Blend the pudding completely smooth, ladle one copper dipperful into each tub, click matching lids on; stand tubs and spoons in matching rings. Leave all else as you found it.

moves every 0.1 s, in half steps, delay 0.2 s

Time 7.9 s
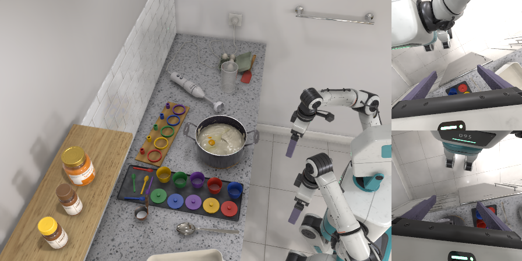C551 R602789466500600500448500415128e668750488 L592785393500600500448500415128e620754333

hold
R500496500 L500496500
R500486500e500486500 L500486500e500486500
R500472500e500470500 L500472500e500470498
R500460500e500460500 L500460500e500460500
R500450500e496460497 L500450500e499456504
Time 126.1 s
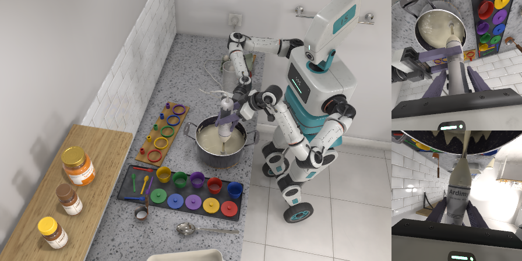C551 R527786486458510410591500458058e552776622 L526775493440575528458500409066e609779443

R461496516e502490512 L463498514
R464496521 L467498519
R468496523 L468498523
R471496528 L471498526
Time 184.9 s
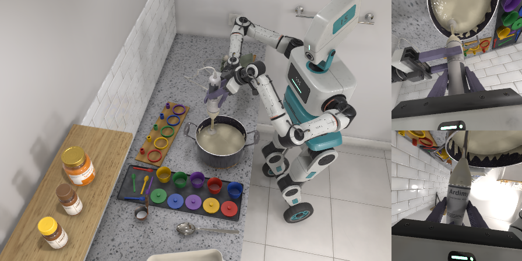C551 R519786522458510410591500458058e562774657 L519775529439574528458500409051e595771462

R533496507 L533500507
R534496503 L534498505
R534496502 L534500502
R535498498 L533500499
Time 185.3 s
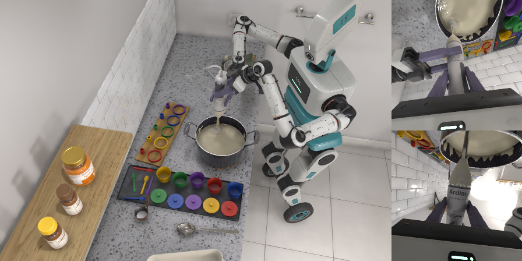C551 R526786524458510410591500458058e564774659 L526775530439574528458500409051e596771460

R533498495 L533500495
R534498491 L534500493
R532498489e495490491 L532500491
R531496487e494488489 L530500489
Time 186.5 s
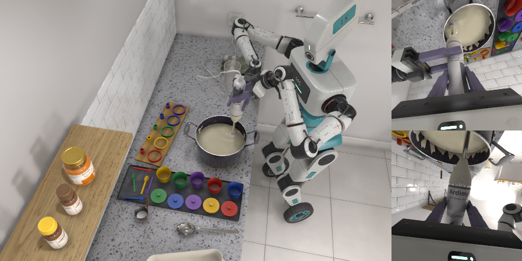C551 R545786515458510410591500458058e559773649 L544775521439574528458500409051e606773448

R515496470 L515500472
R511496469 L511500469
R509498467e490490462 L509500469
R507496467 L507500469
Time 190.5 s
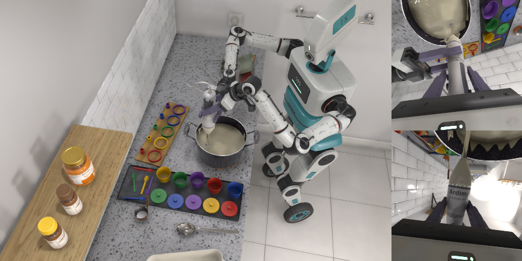C551 R511786501458510410591500458058e554774635 L511775507439574528458500409066e599774456

R510496540 L510498540
R516496537 L514498539
R519498535 L521500536
R525498532 L525500532
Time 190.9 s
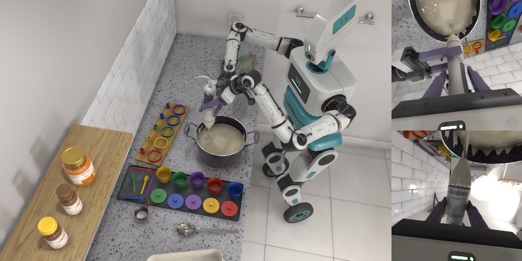C551 R513786510458510410591501458058e557774644 L512775516439574528458500409066e597773459

R528496529 L528500529
R533496524 L532500526
R535496520 L537500522
R538496514 L538498516
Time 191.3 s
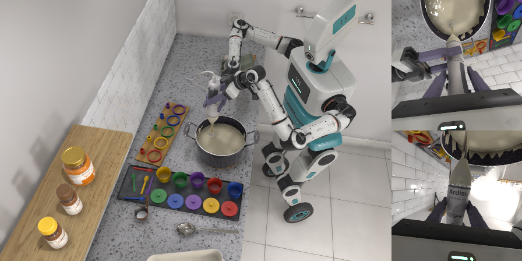C551 R518786516458510410591501458058e559774651 L518775523439574528458500409066e597773459

R541496511 L539498510
R542498505 L542500505
R541498499e502492502 L543500499
R539498494 L539500494
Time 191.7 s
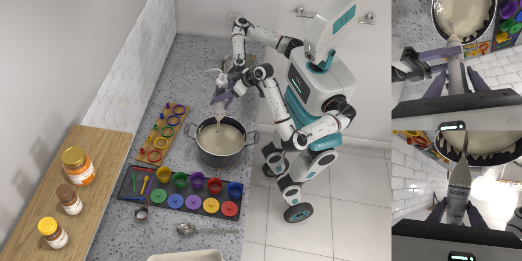C551 R527786519458510410591501458058e561774654 L527775525439574528458500409066e598773457

R540496488 L538500490
R537496484 L537500484
R536496478 L536500479
R533498473 L532500475
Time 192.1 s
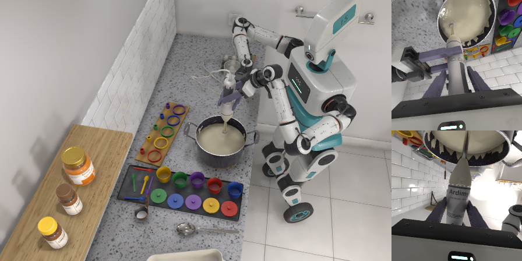C551 R535786516458510410591501458058e560773652 L535775523439574528458500409066e601774453

R529498470 L529498470
R524496467 L524500467
R520496465e486492459 L518500464e526504476
R514496462 L514500464e526502476
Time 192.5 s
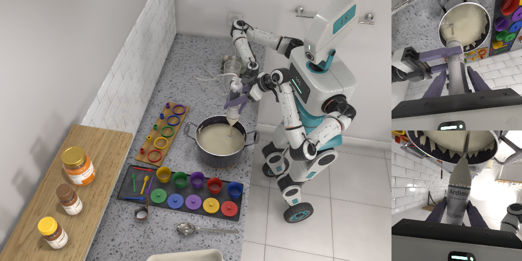C551 R541786510458511410591501458058e557773645 L541775516439574528458500409066e606776447

R510496463 L510498463
R505496470 L505498468
R501496480498500500500 L502500478
R500496490 L500500490
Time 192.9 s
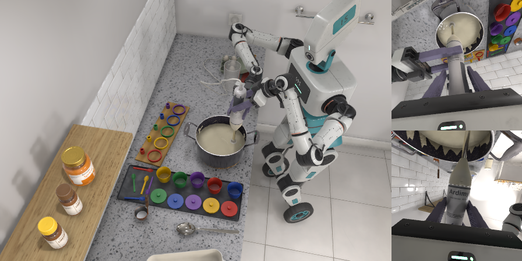C551 R543786502458511410591501458058e555772636 L543775509439574528458500409066e611777442

hold
hold
R502498500
R502498498 L500500498
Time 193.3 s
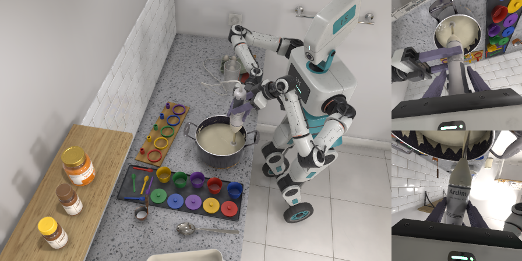C551 R543786501458510410591500458058e554773634 L543775507439574528458500409066e612777442

R499496492 L499500492
R497496483 L499500484
R492496472 L492500472
R489496466 L487500466
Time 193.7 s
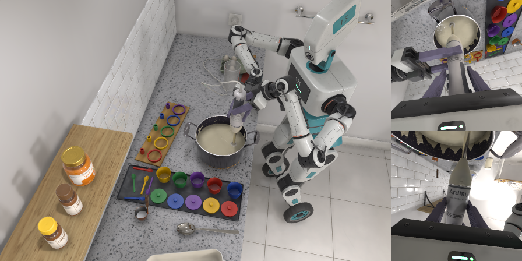C551 R543786499458510410591500458058e554773633 L543775506439574528458500409066e612778441

R483496465 L483500465
R479496468e499492471 L479498468
R472496473e498496477 L472498471
R469496477e499498482 L470500475
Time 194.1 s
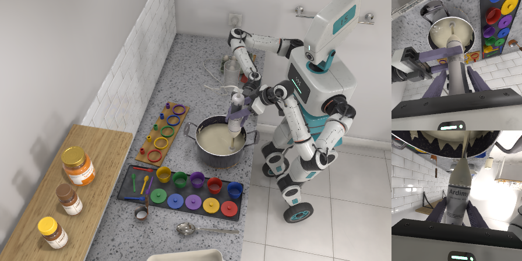C551 R539786491458511410591500458058e553772626 L539775498439574528458500409066e614779440

R467496480e499504484 L467500480
R464496486e500502490 L464500484
R463494492 L461498490
R462496496 L462500496
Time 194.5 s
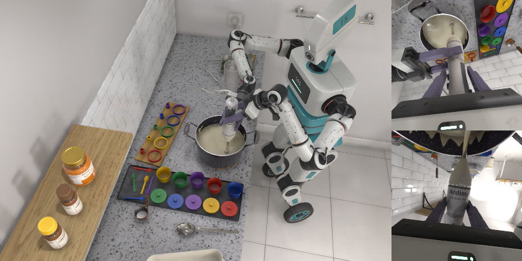C551 R531786487458510410591500458058e552773622 L531775493439574528458500409066e613779441

R461496502 L461498502
R460498508 L463498506
R461498514 L464498512
R465496517 L463498516
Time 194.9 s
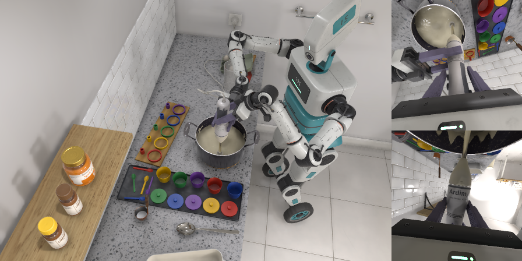C551 R523786487458510410591500458058e552773623 L523775493440574528458500409066e608778445

R468496521 L466498521
R469496527 L471498526
R473496530 L475500530
R478496533 L478500535
